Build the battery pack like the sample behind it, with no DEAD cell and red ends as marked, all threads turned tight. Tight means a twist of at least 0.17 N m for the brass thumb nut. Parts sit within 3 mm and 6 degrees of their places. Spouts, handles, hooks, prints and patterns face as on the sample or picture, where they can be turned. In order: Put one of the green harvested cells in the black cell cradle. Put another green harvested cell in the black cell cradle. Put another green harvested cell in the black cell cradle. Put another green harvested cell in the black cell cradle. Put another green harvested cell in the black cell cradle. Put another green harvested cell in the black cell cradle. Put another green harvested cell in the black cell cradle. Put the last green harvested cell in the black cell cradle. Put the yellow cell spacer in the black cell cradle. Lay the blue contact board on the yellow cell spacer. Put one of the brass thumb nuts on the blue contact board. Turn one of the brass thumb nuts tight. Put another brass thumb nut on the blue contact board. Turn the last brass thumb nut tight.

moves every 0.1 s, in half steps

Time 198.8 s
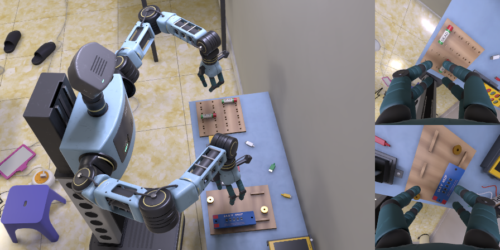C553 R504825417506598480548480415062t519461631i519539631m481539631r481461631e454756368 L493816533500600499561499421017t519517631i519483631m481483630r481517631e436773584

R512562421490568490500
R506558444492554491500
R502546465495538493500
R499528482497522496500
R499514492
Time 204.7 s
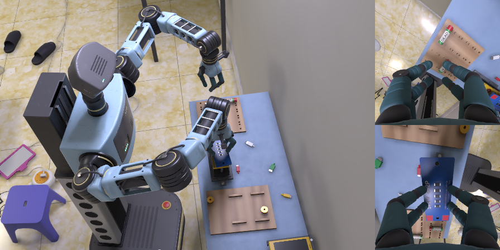C553 R497824463499600498401499484038t519473631i519527631m481527631r481473630e462753397 L493817533500600499561499421017t519517631i519483631m481483630r481517631e437772584

R493520528506524497500
hold
hold
hold
hold
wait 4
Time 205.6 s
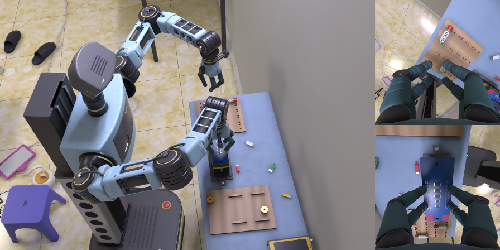C553 R496826466500600500400500491038t519473631i519527631m481527631r481473630e463754399 L493816533500600499561499421017t519517631i519483631m481483630r481517631e437772584

R498502498
R497504496
R497506496
R497508496500498502500
R500510498
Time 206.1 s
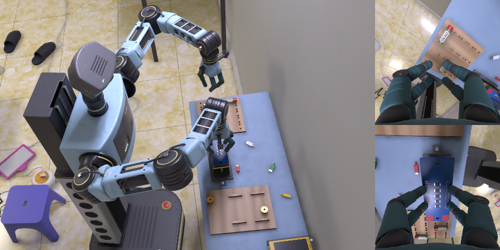C553 R496828465499600500400499491038t519473631i519527631m481527631r481473630e463754399 L493816533500600499561499421017t519517631i519483631m481483630r481517631e437772584

R500512498
R498514498500500500500
R498512498
R498512498
R498508498
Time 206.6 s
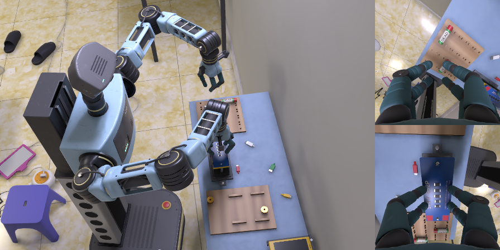C553 R496830465499600500400499491038t519473631i519527631m481527631r481473630e464756399 L493816533500600499561499421017t519517631i519483631m481483630r481517631e437772584

R498506498
hold
R498498498
hold
hold
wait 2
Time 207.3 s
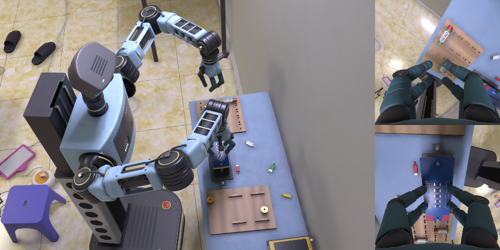C553 R496830465499600500400499491038t519473630i519527631m481527631r481473630e464756399 L493816533500600499561499421017t519517631i519483631m481483630r481517631e437772584

hold
Rt500514497r500516496
Rt500509498i500486496m500486496r500511497
Rt500499500i500499499m500499499r500501500
Rt500493500i500507500m500507500r500493500
Rt500491501i500509501m500509501r500492501
Ri500509501m500509501r500491501
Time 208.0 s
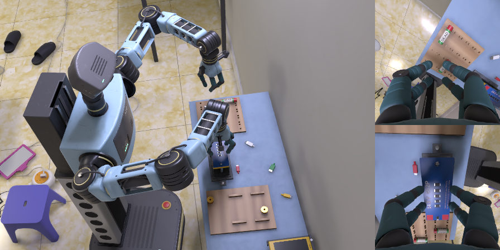C553 R496830466499600500400499491050t519466631i519532631m481532631r481468631e464756399 L493816533500600499561499421017t519517631i519483631m481483630r481517631e437772584

Rt500497500i500505500m500505500r500495500
Rr500498500
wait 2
R497494496t500510500i500489500m500489500r500511500
R497488496t500503500i500495500m500495500r500505500
R498486490t500504500
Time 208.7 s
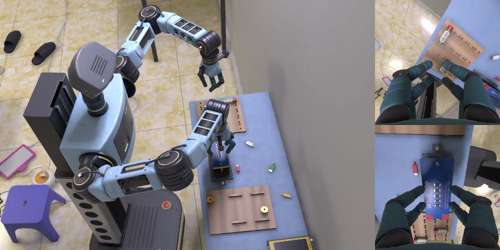C553 R496830465499600500400499491044t519471631i519530631m481530631r481470631e464756399 L493816533500600499561499421017t519517631i519483631m481483630r481517631e437772584

R499486484t500505500i500495500m500495500r500505500
R500490476t500505500m500495500
R499494472t500505500r500505500
R499498470t500503499i500495499m500494499r500505499
R499500470t500508498i500487497m500487497r500513497
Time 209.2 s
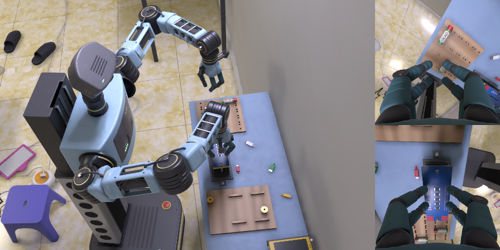C553 R496828461499600500400499491034t519475631i519525631m481525631r481475631e463755395 L493816533500600499561499421017t519517631i519483631m481483630r481517631e437772584

R501500469t500500501i500499500m500499500r500501500
R501500469t500499501
R500500476t500496501m500506501
R499502482
hold
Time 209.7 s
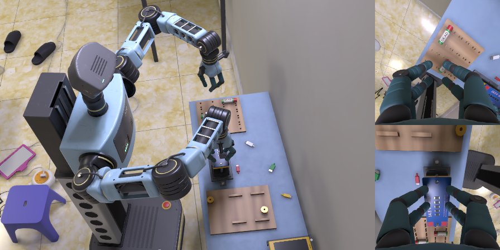C553 R497828457499600500400499491032t519476631i519524631m481524631r481477631e462754391 L493816533500600499561499421017t519517631i519483631m481483630r481517631e437772584

hold
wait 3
R500502498
R500504498
R498508498
R498508498
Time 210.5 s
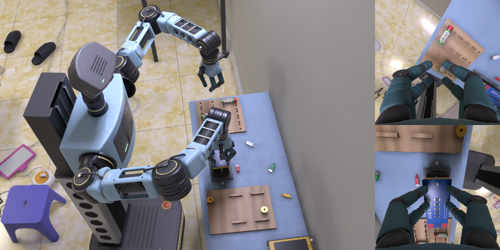C553 R497829456499600500400499491033t519475631i519524631m481524631r481476631e462755391 L493816533500600499561499421017t519517631i519483631m481483630r481517631e437772584

R498508498
R498508498
R498510498
R498508498r500499500
R497510496
